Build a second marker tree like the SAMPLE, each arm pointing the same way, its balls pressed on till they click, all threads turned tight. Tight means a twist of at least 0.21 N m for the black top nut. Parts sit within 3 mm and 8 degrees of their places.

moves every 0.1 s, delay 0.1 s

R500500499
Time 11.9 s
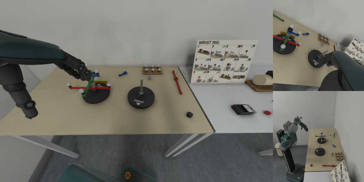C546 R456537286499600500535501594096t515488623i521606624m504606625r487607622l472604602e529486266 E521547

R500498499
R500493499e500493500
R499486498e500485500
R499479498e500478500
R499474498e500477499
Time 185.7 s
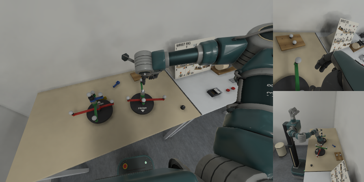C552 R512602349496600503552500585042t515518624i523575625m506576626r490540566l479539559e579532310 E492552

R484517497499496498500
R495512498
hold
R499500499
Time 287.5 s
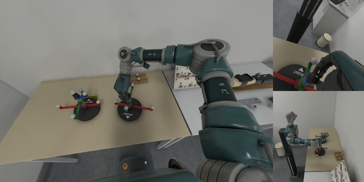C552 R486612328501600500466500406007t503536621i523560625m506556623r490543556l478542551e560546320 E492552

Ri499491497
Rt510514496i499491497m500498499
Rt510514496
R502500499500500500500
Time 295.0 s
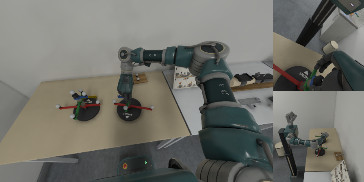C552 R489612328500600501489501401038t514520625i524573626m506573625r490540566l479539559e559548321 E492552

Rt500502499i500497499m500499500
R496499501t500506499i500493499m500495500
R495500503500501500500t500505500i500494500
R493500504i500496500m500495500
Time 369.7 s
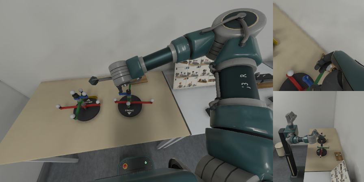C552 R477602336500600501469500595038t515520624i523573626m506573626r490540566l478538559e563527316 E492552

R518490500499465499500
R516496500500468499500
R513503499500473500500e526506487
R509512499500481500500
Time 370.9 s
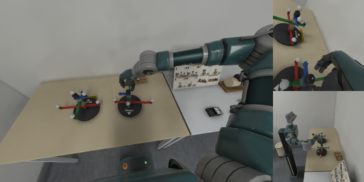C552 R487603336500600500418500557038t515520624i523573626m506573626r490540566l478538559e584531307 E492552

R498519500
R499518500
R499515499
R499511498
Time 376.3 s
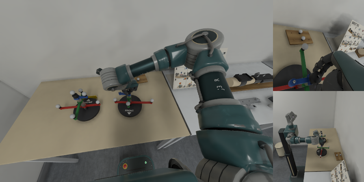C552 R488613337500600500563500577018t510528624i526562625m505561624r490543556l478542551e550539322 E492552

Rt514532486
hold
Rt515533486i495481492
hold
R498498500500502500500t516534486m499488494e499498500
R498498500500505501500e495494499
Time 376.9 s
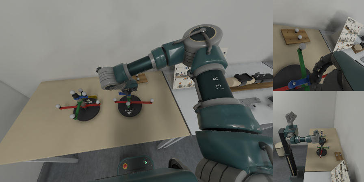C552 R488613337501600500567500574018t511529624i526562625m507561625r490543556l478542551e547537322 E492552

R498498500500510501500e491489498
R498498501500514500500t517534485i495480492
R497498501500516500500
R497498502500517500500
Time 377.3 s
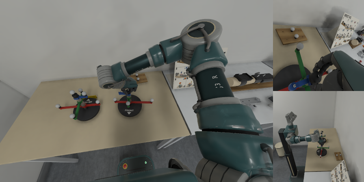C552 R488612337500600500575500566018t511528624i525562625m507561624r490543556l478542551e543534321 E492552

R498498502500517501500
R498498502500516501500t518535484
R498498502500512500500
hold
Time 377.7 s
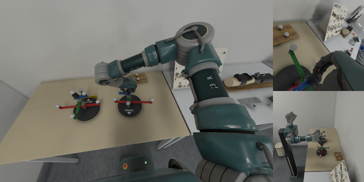C552 R488612337500600500588500548018t510528624i525562625m507561624r490543556l478542551e540536322 E492552

hold
R499500499500500500500
hold
hold
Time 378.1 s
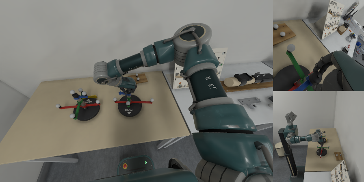C552 R488612337501600500590499545018t511529624i525562625m507561624r490543556l478542551e540537322 E492552

Rt519535484i495479491
R499500499500500500500
hold
hold
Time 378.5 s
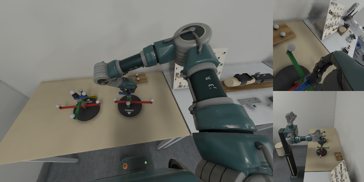C552 R488612337501600500589499545018t511529624i524562625m507561624r490543556l478542551e540537322 E492552

hold
R499500499500500500500
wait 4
R499499500t512520494i497488496m499493497
R499498502500503501500t501502500i500499500m500499500
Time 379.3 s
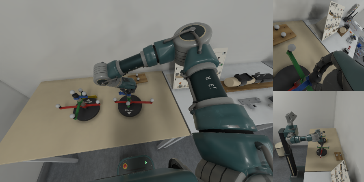C552 R488612336502600500589499546018t511529624i524562625m507561624r490543556l478542551e540536322 E492552

R498497502499504502500t500499500i500501500m500501500
R498498502t501499500i500502500m500501500
Rt503499500i500502500m500502500
Rt502500499i500503499m500502499
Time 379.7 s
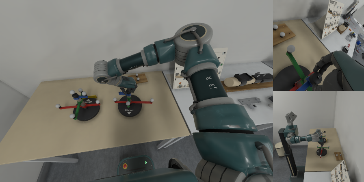C552 R488612337500600499590500543025t509524624i524564625m506564625r490543556l478542551e540536322 E492552

Rt504495500i500507500m500508500r500498502l500499501
Rt505493500i500509500m500511500r500499504l501498505
Rr500497505l500499504
Rt502499500m500503500r500499506l501498504
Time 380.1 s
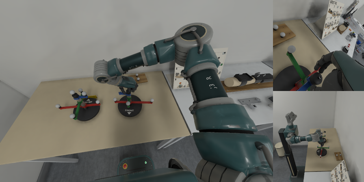C552 R488612337500600499590501543039t514519624i524572625m507573625r490541559l478540554e540536322 E492552

Rl501498503
Ri499500500r500501503l501499503
Rr500500502
Rr500500502
R499499498l500500501
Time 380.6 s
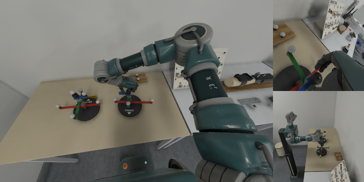C552 R488612337500600499590501543040t515519624i523574625m506574625r490540565l479539558e540536322 E492552

Rl500500501
R499494499
R499485499e498482496
R499475505e498473493
R498470517501500500500
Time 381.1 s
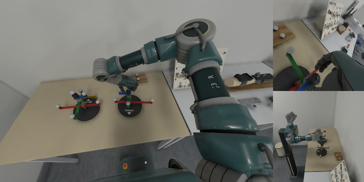C552 R487608337500600499590501543040t515519624i523574625m506574625r490540566l479539559e540534321 E492552

R498475532
R498486548
R499500554
R500512549
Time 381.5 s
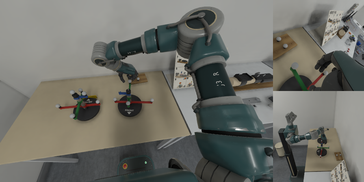C552 R487600353499600499590501543040t515519624i523574625m506574625r490540566l479539559e539528320 E492552

R501519535
R500521519
R500517507
R499509500
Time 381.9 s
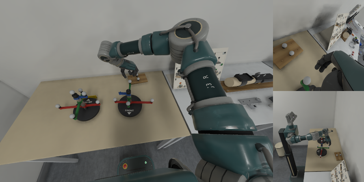C552 R488607365500600499590501543040t515519624i523574625m506574625r490540566l479539559e536534321 E492552

hold
hold
hold
R499508499
R498516499501500500500
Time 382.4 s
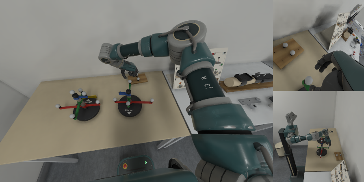C552 R488609365500600500590501543040t515519624i523574625m506574625r490540566l479539559e536535321 E492552

R498521498
R498520498
R499516498
R500511499
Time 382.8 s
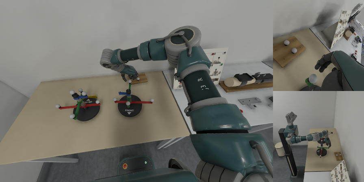C552 R487616365500600500590500543040t515519624i523574625m506574625r490540566l479539559e535539322 E492552

R500506499
hold
hold
R499499498
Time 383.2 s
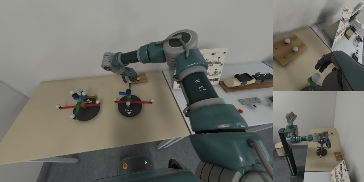C552 R488619365500600500590500543040t515519624i523574625m506574625r490540566l479539559e534541322 E492552

hold
Rt500504500i500496500m500495500
hold
Rt500504500i500496500m500495500
Rt500503500i500496500m500495500
Rt500503500i500496500m500495500
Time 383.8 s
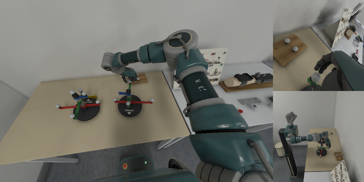C552 R488619365500600500590500543032t515523624i523570625m506570625r490540566l479539559e534541322 E492552

Rt500503500i500496500m500495500
Rt500503500i500496500m500495500
Rt500503500i500496500m500495500
Rt500503500i500496500m500501500
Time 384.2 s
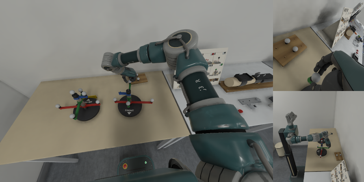C552 R488619365500600500590500543024t515526624i523565625m506564625r490540566l479539559e534541322 E492552

Rt499504500i500495500m500501499
Rt500501500i500499500m500497499
Rt500505499i500497499m500494499r500500499l500501499
Rt501507498i499496498r500500497l501500497
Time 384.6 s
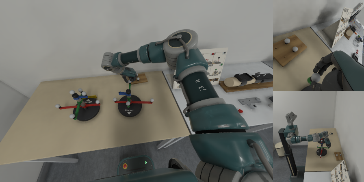C552 R488619365500600500590500543020t515528624i524563626m507563625r490540566l479539559e534541322 E492552

Rt501509498i499495498m499494498l501501497
Rr500500497
Rr500500497l501501498
Rm500495498l500500498
Rr500500497l500500498
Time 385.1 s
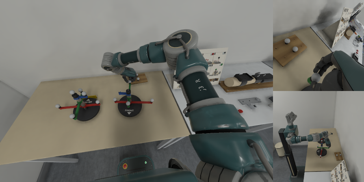C552 R488619365500600500590500543018t515529624i524562625m506562625r490540561l479540555e534541322 E492552

hold
Rt501511497i499494498m500493497r500501497l500501498
Rt501512496l500501498
R500500499r500501498
R501500499t501509498m500494498r500501498l500501499
R502499499t501507498i499496499m500495498l500501499
Rr500501499
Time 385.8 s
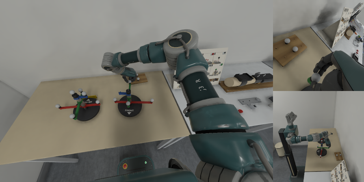C552 R488619365499600500590500543018t516529624i523562625m506562625r490541557l478541552e535541322 E492552

Rr499501499
Rt500509498
hold
Rt500511497r500501500
Rt501513497i500495499m499495498
R501500498t501514497m499494498
R502500498i499494499m500493498
R503500498t501514496i499494498
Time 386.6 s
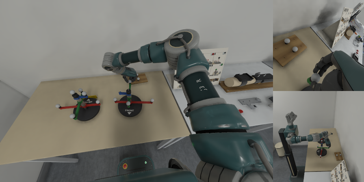C552 R488619365499600501590500543018t516528624i524561625m506561625r490543556l478542551e535541322 E492552

R503500499m500495498
hold
hold
R500499499500500500500
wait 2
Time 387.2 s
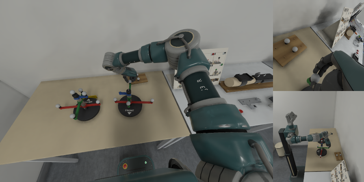C552 R489619365499600500590501543018t516528624i524561625m506560625r490543556l478542551e536541322 E492552

hold
Rt500509498i499497499m500497499
R502500498t500501500i500499500m500499500
R503500498t500499500i500501500m500501500
Rt500499500i500502500m500502500
Rt499499500i500503500m500503500
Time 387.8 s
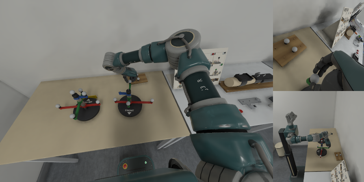C552 R489619365499600500590501543021t517524625i524561625m506560625r490543556l478542551e536541322 E492552

Rt499499499i500503500m500503500
R500500499t499495499i500509500m500510500r500498502l500499502
Rt498494499i500509500m500510500r500498504l501498503
Rm500508500r500498507l501498506
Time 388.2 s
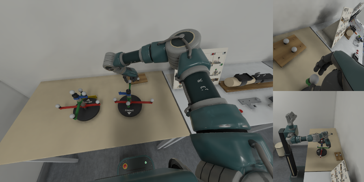C552 R489619365499600500590501543032t516521624i524568625m506568625r490542557l478541552e536541322 E492552

Rt499500500i500503500l500499503
Rr500500502l500500502
Rt500503500r500500502l500500502
Rr500500502
hold
R499494499r500500502l501500501
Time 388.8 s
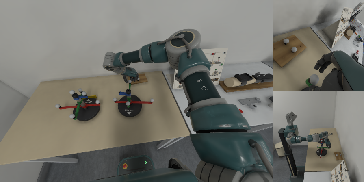C552 R489619365499600500590501543038t515520624i524573625m506573625r490541564l478540558e536541322 E492552

R499484498l501500501
R499473494500498500500
R498464483500493500500
R497461469500486499500
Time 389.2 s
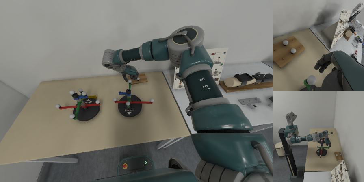C552 R489614364499600500590501544038t515520624i524573625m506573625r490541566l479540559e537537322 E492552

R497464454500477499500
R497473445500473499500
R499484446499473499500
R499497455499477499500
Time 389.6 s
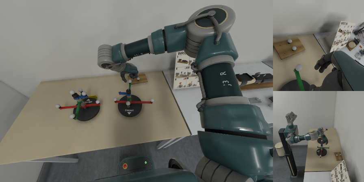C552 R488600349500600501574500567038t515520624i524573625m506573625r490541566l479540559e546526318 E492552

R499510471499485499500
R499514485499493499500
R499510495499498500500
R499503498
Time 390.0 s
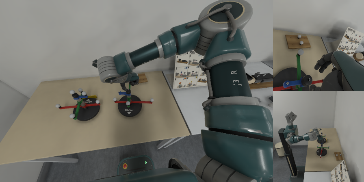C552 R488601336500600500557500582038t515520624i524573625m506573625r490541566l479540559e549524318 E492552

R500500498500500500500
hold
R499500499
R497506500
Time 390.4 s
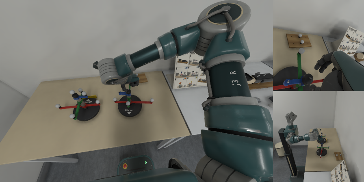C552 R488602336500600500557500582038t515520624i524573625m506573625r490541566l479540559e550525318 E492552

R496513501
R496518500
R497519500
R498516499
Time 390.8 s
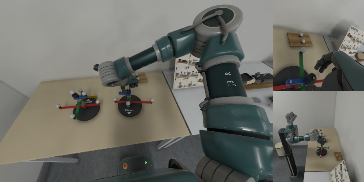C552 R487607337500600500557500582038t515520624i524573625m506573625r490541566l479540559e548527319 E492552

R499511499
R499506498
hold
R499500499
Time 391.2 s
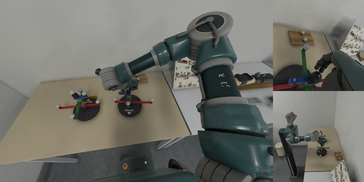C552 R487612337500600500557500582038t515520624i524573625m506573625r490541566l479540559e547530320 E492552

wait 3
R499499499
R498499500
hold
hold
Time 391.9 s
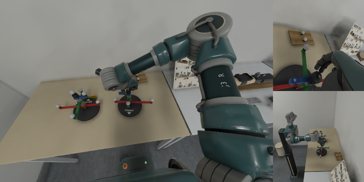C552 R487612337500600500557500582038t515520624i524573625m506573625r490541566l479540559e547530320 E492552

hold
R499500498500499500500t500502500i500498500m500498500
Rt500504500i500496500m500495500
R500499499500499500500
R500499499500499500500i500496500m500495500
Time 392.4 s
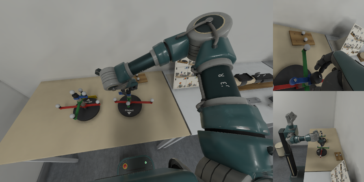C552 R487612337500600500556500583034t515522624i524571625m506571625r490541566l479540559e547530320 E492552

Rt500503500i500496500m500495500
R499500499500498500500i500496500m500495500
R499500499500495500500i500496500m500495500
R499500499500491500500t500498500i500496500m500501500
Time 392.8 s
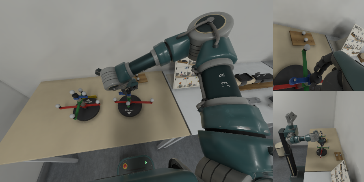C552 R487612337500600500555500584026t515525624i524566625m506565625r490541566l479540559e548530320 E492552

R499500498501487500500i500496500
R499500498501483500500t500506499i499498499m500496498
R499499498500481500500t501520495i498492497m499489496r500500497l500500498
R499499498500481500500t502528491i498488495m499485494
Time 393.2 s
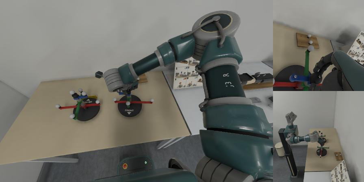C552 R487612337500600500540500592025t516524624i524563625m506565625r490541566l479540559e551529319 E492552

R499499499500481500500t501524492i498488496m499488495r500500497l501500497
R499498499500480500500t500525492i498487496m500487495r500500497e517494494
R499498499500480500500t498528490i498485495m500486494l501501498
R499498499501480500500t497531488i498483494m500486494r500500497l500500498
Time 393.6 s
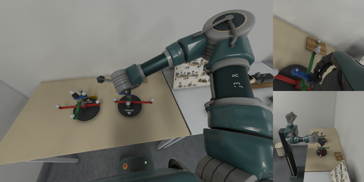C552 R487612337500600500515500599021t520527624i523564625m505562624r490540562l479540556e557528317 E492552

R499499499501480500500t496533486i498482493m500485493l500500498
R498499499500480500500m500486493r500501497l500500498
R497498499500480500500t494533486i498481493l500501498
R497498499500481500500t492532487r500501497l500501498
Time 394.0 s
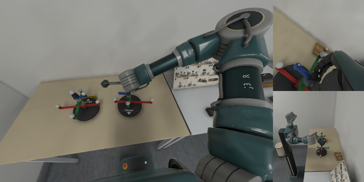C552 R487612337500600500488500599019t522528624i523564625m505560624r490541559l479540553e564527315 E492552

R498498499500487500500
Rt491533486r500501498l500501499
hold
hold
